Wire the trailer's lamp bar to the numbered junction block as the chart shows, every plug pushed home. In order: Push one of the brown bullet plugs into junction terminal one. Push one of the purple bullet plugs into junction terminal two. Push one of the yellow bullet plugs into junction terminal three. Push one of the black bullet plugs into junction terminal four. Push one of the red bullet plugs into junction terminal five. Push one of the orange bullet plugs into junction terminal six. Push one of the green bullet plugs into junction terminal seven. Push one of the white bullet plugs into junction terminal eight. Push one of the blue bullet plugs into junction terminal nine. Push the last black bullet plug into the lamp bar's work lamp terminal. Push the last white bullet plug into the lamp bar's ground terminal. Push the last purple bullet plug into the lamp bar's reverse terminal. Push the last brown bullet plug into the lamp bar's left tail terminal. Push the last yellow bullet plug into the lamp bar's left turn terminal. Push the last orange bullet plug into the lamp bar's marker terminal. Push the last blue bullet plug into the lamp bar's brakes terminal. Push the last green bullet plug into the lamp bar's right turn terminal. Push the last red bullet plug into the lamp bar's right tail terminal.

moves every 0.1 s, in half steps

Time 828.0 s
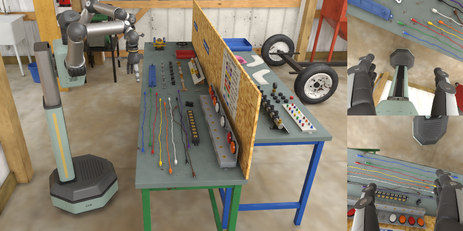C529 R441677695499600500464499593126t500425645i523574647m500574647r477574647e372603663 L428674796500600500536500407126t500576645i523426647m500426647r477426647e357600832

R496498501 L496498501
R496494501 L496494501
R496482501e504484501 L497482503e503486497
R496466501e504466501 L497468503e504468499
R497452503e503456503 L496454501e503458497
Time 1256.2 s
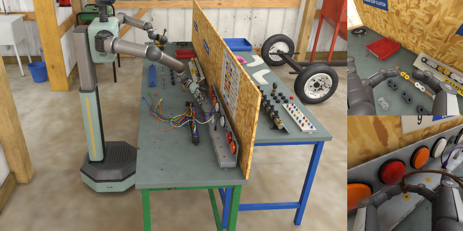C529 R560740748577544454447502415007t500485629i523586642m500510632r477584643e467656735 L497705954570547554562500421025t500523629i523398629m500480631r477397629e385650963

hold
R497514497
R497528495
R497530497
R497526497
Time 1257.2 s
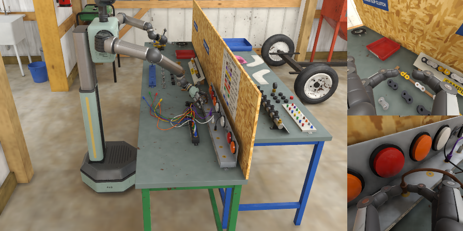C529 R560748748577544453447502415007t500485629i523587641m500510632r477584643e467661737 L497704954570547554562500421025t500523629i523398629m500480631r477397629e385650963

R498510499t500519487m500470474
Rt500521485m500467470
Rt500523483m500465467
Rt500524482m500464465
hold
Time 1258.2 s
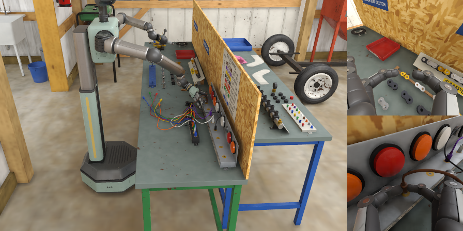C529 R560747748577545454448502415007t500486629i523589640m500510633r477584643e467660737 L497705954570547554562500421025t500523629i523398629m500480631r477397629e385650963

Rt500523482i500499500m500464465r500505497
Rt500520485i500498501m500467471r500503498
Rt500517488i500495503m500471477r500501499
R498498499t500514491i500493504m500476482
Rt500513492i500495503m500477484r500503498
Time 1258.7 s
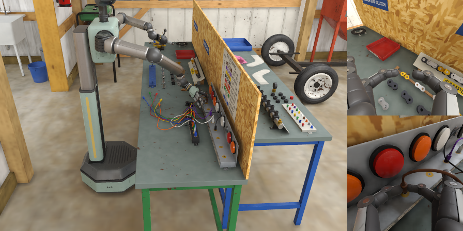C529 R560747747577544454447502415007t500486629i523583643m500510633r477581645e467660737 L497705954570547554562500421025t500523629i523398629m500480631r477397629e385650963

Ri500499501r500506496
R498498499
R498498499500500498500i500502498r500506496
R498498499497500495500i500505497r500506496
R498500500495500495500
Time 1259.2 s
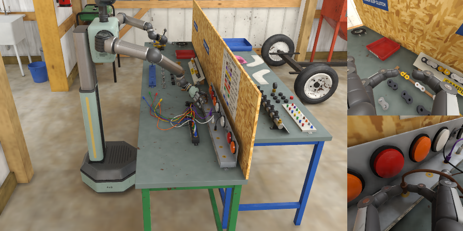C529 R560747748578542453447502415007t500486629i523584643m500510633r477582644e467660737 L497705954570547554562500421025t500523629i523398629m500480631r477397629e385650963

R498502499
R498504499
R497506497
R497508497t500514491m500476482r500506496
R495510497t500516489m500473479
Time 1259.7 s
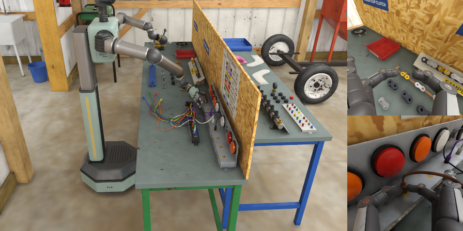C529 R560747748578541452447501415007t500486629i523588641m500510633r477583644e467661738 L497704954570547554562500421025t500523629i523398629m500480631r477397629e385650963

Rt500519487m500470475
R497510497t500521485m500467471
Rt500523483m500465467
Rt500524481m500463463
hold
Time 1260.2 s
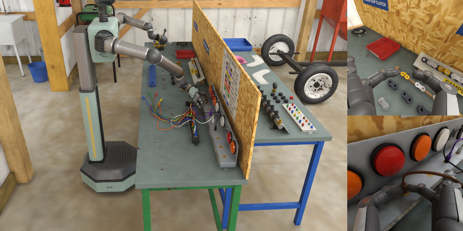C529 R560748748578541453447501415007t500486629i523588641m500511633r477583643e467662738 L497705954570547554562500421025t500523629i523398629m500480631r477397629e385650963

hold
R497508497
R497510497
R497512497
hold
R497514497
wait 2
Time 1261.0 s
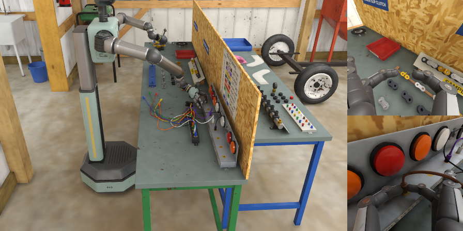C529 R560748748578541452447501415007t500486629i523588641m500511633r477583643e467662739 L497705954570547554562500421025t500523629i523398629m500480631r477397629e385650963

R497514495
R497516495
R497518495
R495520495
R495520495
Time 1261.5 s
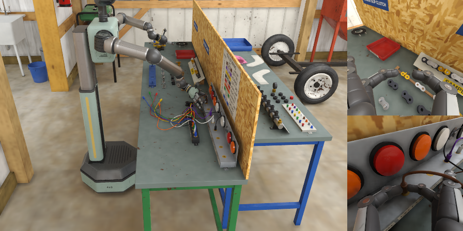C529 R560749748578540452447502415007t500486629i523588641m500511633r477583643e467662739 L496705954570547554562500421025t500523629i523398629m500480631r477397629e386650963

R497522495
hold
hold
hold
R497508497t500522483i500502499m500466468r500503498
R497504497t500511491i500504497m500480484r500511493
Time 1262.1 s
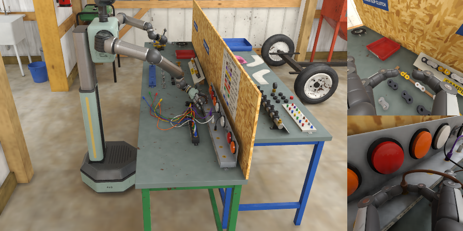C529 R560750748578541452447501415007t500486630i523588640m500510632r477583643e467663739 L497705954570547554562500421025t500523629i523398629m500480631r477397629e385650963

R497502497t500498498i500510492m500502496r500517488
R497500497t500492500i500510492m500510498r500515489
Rt500491501i500510492m500512499r500508494
R498496499t500491501i500507494m500511501r500505496
Rt500496500m500504501r500505496
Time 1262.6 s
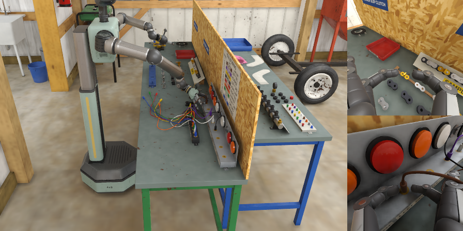C529 R559750747578541453447501415024t500478629i523595636m500520630r477599633e467663739 L497705954570547554562500421025t500523629i523398629m500480631r477397629e385650963

Rt500500499i500505495
Rt500501500i500507494m500499500
Rr500502498
Ri500506495
Ri500507493r500502498
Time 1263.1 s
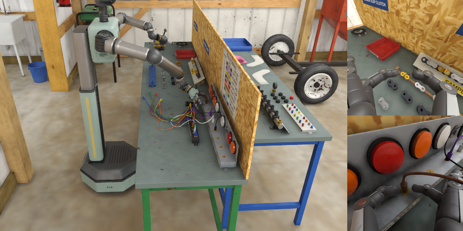C529 R560750748578541452447501415026t500477629i523598633m500521631r477600631e467663739 L497705954570547554562500421025t500523629i523398629m500480631r477397629e385650963

R497498497i500508492
Ri500508491r500503497
R497498497
Ri500507492
Ri500507492
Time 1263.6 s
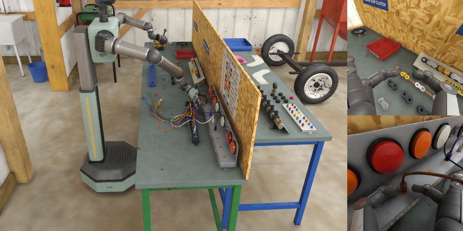C529 R559750747578541453447501415026t500477629i523603629m500521631r477600631e467663739 L497705954570547554562500421025t500523629i523398629m500480631r477397629e385650963

Ri500506492
Ri500505493
Ri500504493
R485492506i500504493
R461478519i500505492
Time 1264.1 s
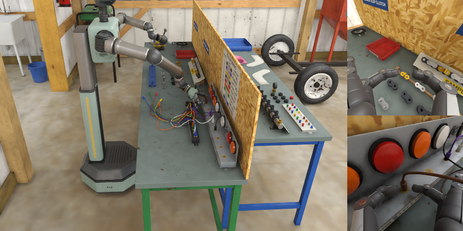C529 R557749749578541453447501415026t500477629i523604627m500521631r477600631e467662738 L497705954570547554562500421025t500523629i523398629m500480631r477397629e385650963

R440464533500500502500i500505492
R424458543504500507500i500506491
R419450550510500516500i500506491
R428442552516502523500i500505491
R438440550517502527500i500505492e513450513
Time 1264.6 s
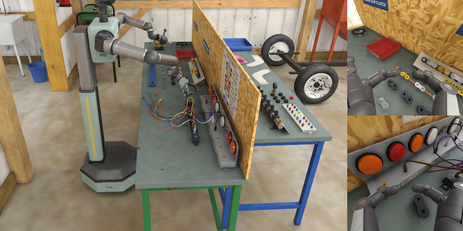C529 R538736762572555458448502415026t500477629i523608624m500521631r477600631e465662730 L497704954570547554562500421025t500523629i523398629m500480631r477397629e385650963

R441438547517502527500i500504494e523390538
R456450533511502520500i500497502e514398534
R476478512503502512500i500495505e507452521
Ri500496504
hold
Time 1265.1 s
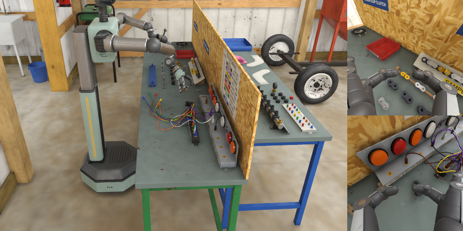C529 R531728768564566461447501415025t500477629i523601631m500521631r477600631e468644736 L497705954570547554562500421025t500523629i523398629m500480631r477397629e385650963

hold
Ri500503498
hold
R496496501i500501499
hold
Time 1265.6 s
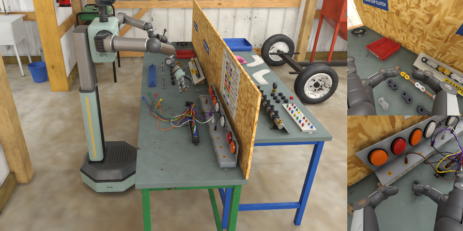C529 R531728768564566461447500415025t500477629i523603629m500521631r477600631e468644736 L497705954570547554562500421025t500523629i523398629m500480631r477397629e385650963

hold
hold
R499480496515508503500e495470489
R497462497528516504500e488444476
R491456498534516504500e484438469
R483466498536514504500e478444460
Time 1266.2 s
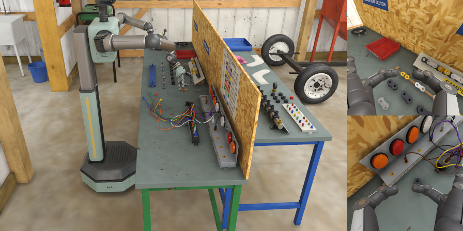C529 R530723768559574467440513421025t500477629i523602629m500521631r477600631e466634731 L497705954570547554562500421025t500523629i523398629m500480631r477397629e385650963

R475472498536512504500e474460449
R465484500537512508500
R461492501535512510500
R463494500534512513500
R461498501532512513500
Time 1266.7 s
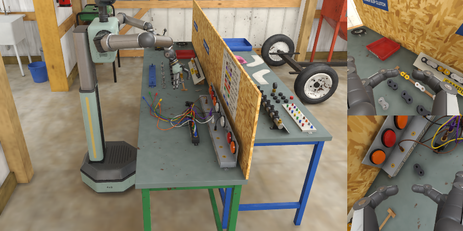C529 R522718769550585487430532436025t500477629i523602629m500521631r477600631e458630716 L497704953570547554562500421025t500523629i523398629m500480631r477397629e385650963

R459500501534514515500
R459500501532514515500
R459500501532512515500
R455500502533512517500
R455500502531514517500
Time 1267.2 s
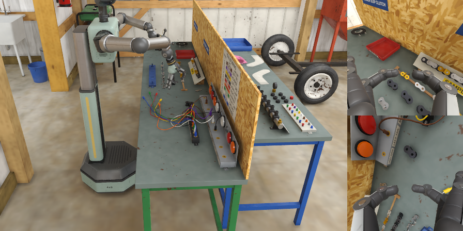C529 R511718771537592509418537457025t500477629i523602629m500521631r477600631e449634702 L497705954570547554562500421025t500523629i523398629m500480631r477397629e385650963

R451500501531512517500
R449500504531510517500
R443500503532512521500
R439500504530510522500
R434500507526508525500
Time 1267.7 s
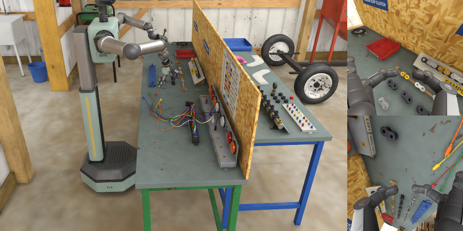C529 R496718773523592532408531477025t500477629i523602629m500521631r477600631e437639690 L497705953570547554562500421025t500523629i523398629m500480631r477397629e385650963

R430500508523508529500
R432506508516508533500
R438516508510508535500
R450538508506510535500
R464562504506512534500
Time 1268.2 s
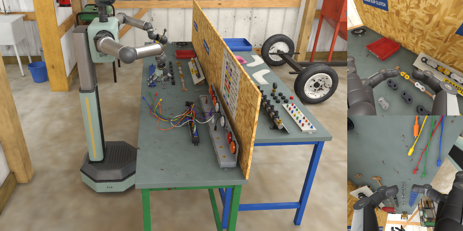C529 R479723775498590543401504488025t500477629i523602629m500521631r477600631e434643687 L497704953570547554562500421025t500523629i523398629m500480631r477397629e385650963

R480582501504512526500
R491588498504508516500e520534514
R495578497502504508500e518526514
R498560499
R498530499
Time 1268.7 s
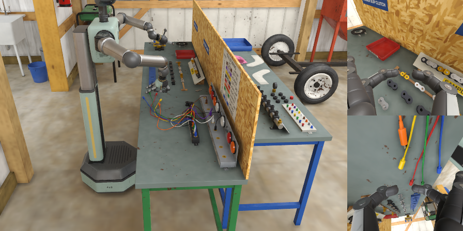C529 R476743776488588546401490494025t500477629i523602629m500521631r477600631e438651690 L497704953570547554562500421025t500523629i523398629m500480631r477397629e385650963

hold
hold
hold
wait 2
R500500500
hold
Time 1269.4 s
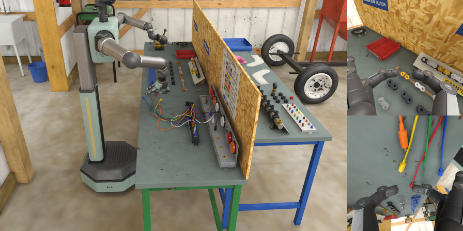C529 R476745775489588546401490494025t500477629i523602629m500521631r477600631e438652690 L497705953570547554562500421025t500523629i523398629m500480631r477397629e385650963

hold
hold
R497512495500516500500
R494526491500530500500
R493530487500534500500
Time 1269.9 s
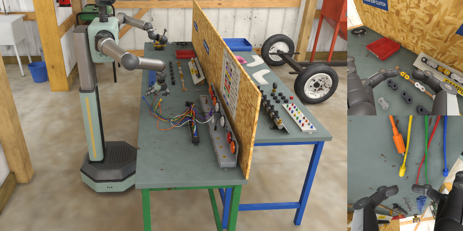C529 R476748775495588547401490508025t500477629i523602629m500521631r477600631e436654689 L497705953570547554562500421025t500523629i523398629m500480631r477397629e385650963

R493528489500534498500
R494532493500532498500
R495536497502526500500
R497536497500516500500
R497534497
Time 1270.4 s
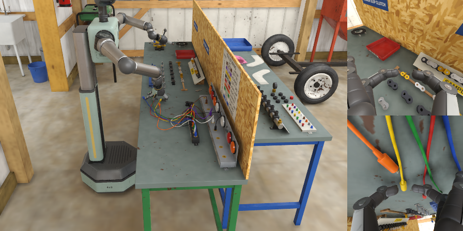C529 R476758773506588547405490531025t500477629i523602629m500521631r477600631e431659686 L497704953570547554562500421025t500523629i523398629m500480631r477397629e385650963

R498518500
hold
hold
R496502499
hold
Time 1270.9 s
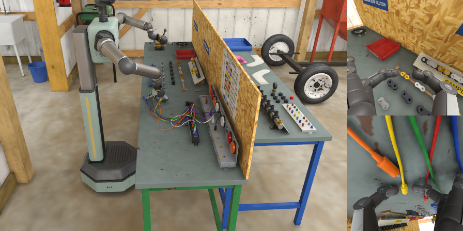C529 R476759773506588547405491531025t500478628i523603629m500521631r477600631e431660687 L497705953570547554562500421025t500523629i523398629m500480631r477397629e385650963

R496502501t500502501m500496500r500502498
R497502505t500504501m500495500
R497502507m500495500
R497504507t500503501m500495500
R497504507t500502501m500495500
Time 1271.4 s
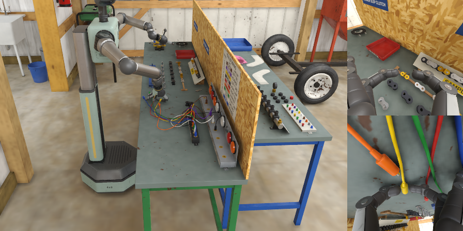C529 R476759774507588547405491531014t500483628i523603629m500515631r477599632e432660687 L497705953570547554562500421025t500523629i523398629m500480631r477397629e385650963

R495502505t500502501m500495500
Rt500502501m500495500
Rt500498501m500498500
Rt500506496i500498502m500487491r500502499
R496498501t500515491i500495504m500475480r500499501
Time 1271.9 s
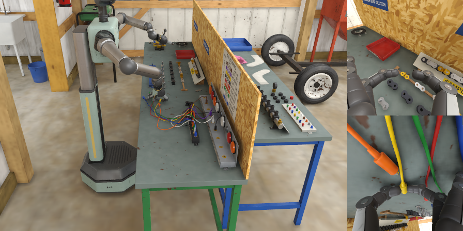C529 R476759775506588547405491531008t500484628i523602630m500510630r477600632e432660687 L497705953570547554562500421025t500523629i523398629m500480631r477397629e385650963

R496490501t500522485i500494505m500469471r500495504
R498480500t500520486i500494505m500471474r500494505
R498472499t500519488i500494505m500472478r500493505
R498462499t500515491i500494505m500476483r500494505
R500454500t500512493i500493505m500480487r500493505e499476496
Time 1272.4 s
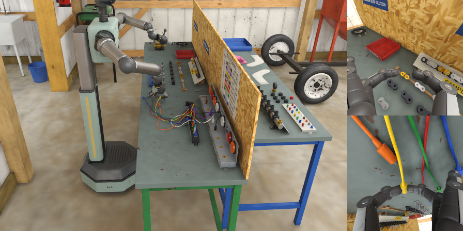C529 R476752775506588547405490530007t500485628i523593637m500510631r477592638e431658686 L497704953570547554562500421025t500523629i523398629m500480631r477397629e385650963

R498450500t500510494i500493505m500482488r500493504
R500458500i500496503r500495503
R498480499
Rr500497502
hold
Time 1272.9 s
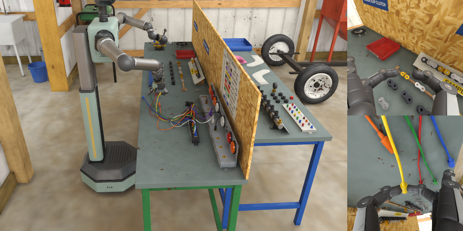C529 R476746775506588547405490530008t500485628i523587641m500510631r477585642e430654685 L497705953570547554562500421025t500523629i523398629m500480631r477397629e385650963

hold
R498468500500500498500i500502499r500500499
R498436500499498494500
R498410500498494490500r500500499
R498398500498492484500r500496502
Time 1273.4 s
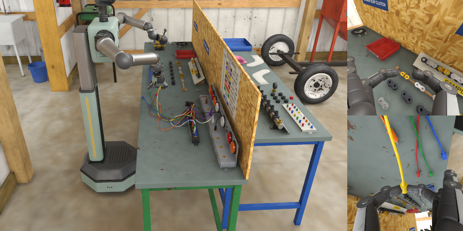C529 R476731775510588546404496528008t500485628i523589640m500510631r477583642e428650683 L497704953570547554562500421025t500523629i523398629m500480631r477397629e385649963

R504400499498490476500t500512493m500480487r500494503
R508408498499488469500t500514491m500477484
R516424498500490467500
R526438498502490465500t500511493i500499500m500482488r500497501
R540456497500490463500r500499500
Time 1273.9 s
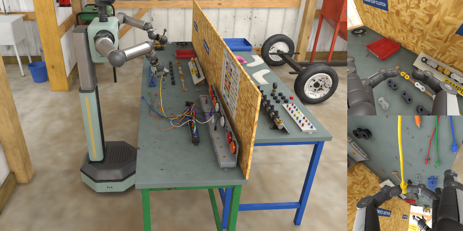C529 R481710775531582548405526518007t500485628i523588641m500510631r477577646e419645679 L497704953570547554562500421025t500523629i523398629m500480631r477397629e385650963

R552470496498490464500i500499501e489496496
R563486496494492465500i500496502e504498501
R571494496489492463500
R575500495482492467500t500512493i500498501m500481487r500501500
R577500494477492473500t500514491i500497501m500477484
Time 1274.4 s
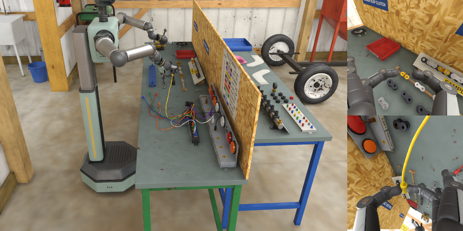C529 R501707773553574543417556506007t500485628i523584642m500510631r477578645e421645680 L497704953570547554562500421025t500523629i523398629m500480631r477397629e385650963

R575498497475492473500t500516489m500474480
R573498497473492473500i500496502r500499500
R569498496472492476500t500514491i500495502m500478484r500498501e550492529
R563498496472492478500m500477484r500499500
R561496496470492478500m500478484
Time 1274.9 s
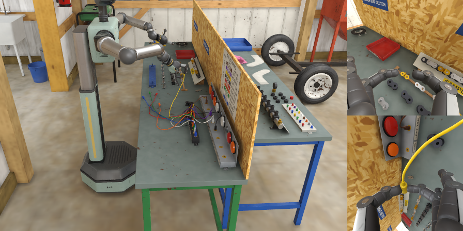C529 R521707772566570529432571483007t500485628i523578645m500510631r477576646e433644687 L497705953570547554562500421025t500523629i523398629m500480631r477397629e385650963

R559498496468494479500m500477484
R557498497468494479500t500511493i500498501m500482488r500499500
R555500497469494481500t500513491i500499500m500479485r500501500
R553498498467494483500t500511493m500482488
R553498498467496483500i500501500r500501500
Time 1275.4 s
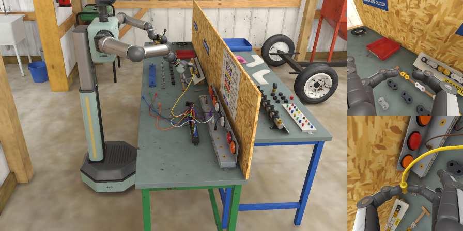C529 R538707771576563513447573457007t500485628i523576646m500510631r477577645e444644696 L497705953570547554562500421025t500523629i523398629m500480631r477397629e385649963

R551498498467496483500e541490542
R549500497466498485500t500512492i500501500m500481487
R551500496464498486500t500511493m500482488
R547508497464498488500
R543516498463500492500
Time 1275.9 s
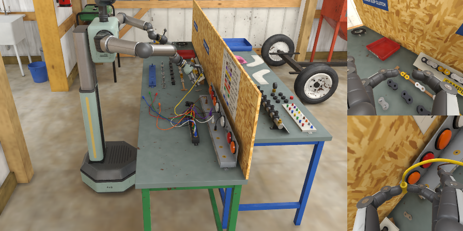C529 R552709770584555495457561433007t500485628i523577646m500510631r477577645e455642708 L497705954570547554562500421025t500523629i523398629m500480631r477397629e385649963

R537524500464502494500
R527532500463502499500t500512492m500481487
R518538500463502500500
R510540500464502504500t500513491m500479485
R504542499463502507500t500511493m500483489
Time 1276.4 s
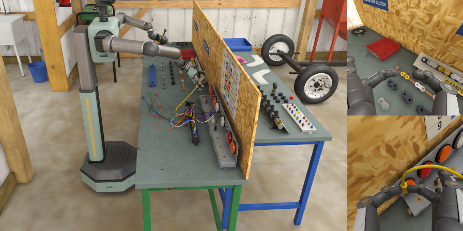C529 R559719770583550476455534417007t500485628i523577646m500510631r477577645e464645724 L497705954570547554562500421025t500523629i523398629m500480631r477397629e385649963

R502542500463504507500
R500544500463504507500
R500546502465502506500
R498552500466500504500t500512493m500480487
R496554499475500500500
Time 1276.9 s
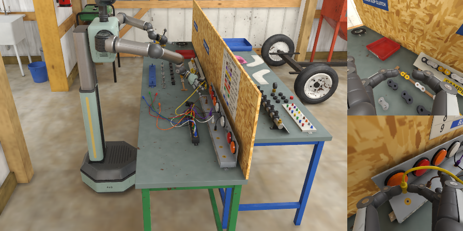C529 R559733770580543458453502412007t500485628i523577646m500510631r477577645e469655743 L497705954570547554562500421025t500523629i523398629m500480631r477397629e385649963

R498550499489500498500
R497528497
R497508497500498500500
R498498499
R498498499500500500500
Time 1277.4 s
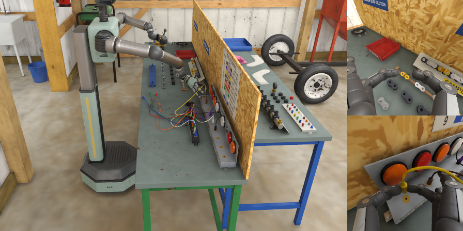C529 R559738770581542458454500411007t500485629i523577646m500510631r477577645e469659747 L497705953570547554562500421025t500523629i523398629m500480631r477397629e385649963

hold
hold
hold
hold
R495498497
R495498495
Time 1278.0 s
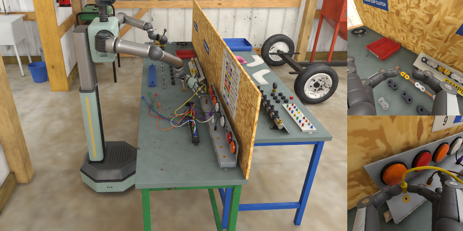C529 R559738770580542458453500411007t500485629i523577646m500510631r477577645e469659747 L497705954570547554562500421025t500523629i523398629m500480631r477397629e385649963

hold
hold
hold
R498522499501500504500
R498542499501500506500
R497542497
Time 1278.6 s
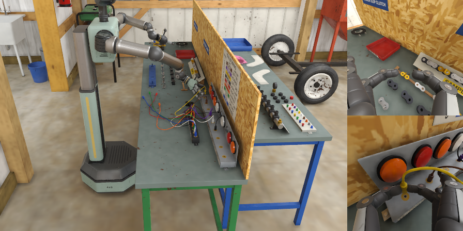C529 R559743770579544458453499412007t500485629i523577646m500510631r477577645e469661748 L497705954570547554562500421025t500523629i523398629m500480631r477397629e385649963

R498530499
R498518499
R497512497
R497508497
R497508497t500515492m500477484
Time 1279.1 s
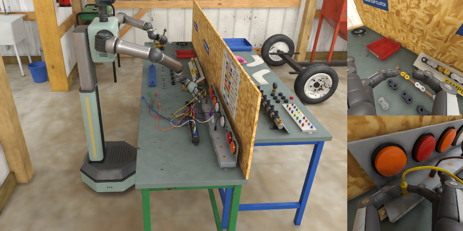C529 R559748770579544458453499412007t500485628i523577646m500510631r477577645e469664750 L497704954570547554562500421025t500523629i523398629m500480631r477397629e385649963

R498510499t500517490m500474480
R498512499t500519488m500471477
Rt500521486m500468473
Rt500523484m500466469
Rt500524482m500465466
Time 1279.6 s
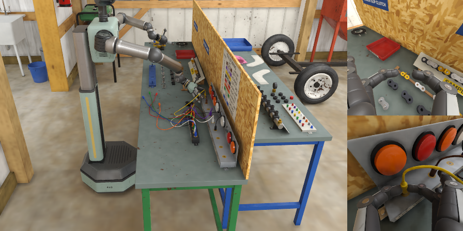C529 R559748770579544458453499412007t500485629i523577646m500511631r477577645e469664751 L497705954570547554562500421025t500523629i523398629m500480631r477397629e385650963

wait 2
R497508497
R497510497
R497512497
R495512497
R495514497
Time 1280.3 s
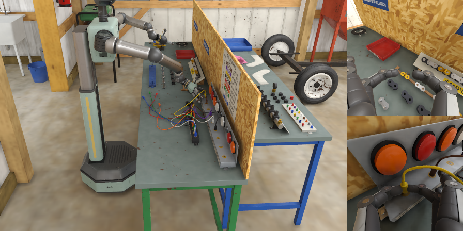C529 R559749770580543458453499412007t500486629i523577646m500511631r477577645e469665751 L497705954570547554562500421025t500523629i523398629m500480631r477397629e385650963

hold
R495514497500500502500
hold
hold
R495516497
